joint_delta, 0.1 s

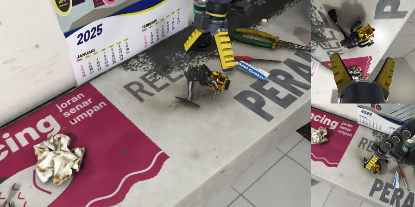R joints -21 17 13 23 -5 6 -8, 490 131 107, 29 24 -93, -21 96 18, 82. Camera 785 619 564, -23 -66 -72, -92 39 -6

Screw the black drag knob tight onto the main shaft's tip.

R511497485500502509684499
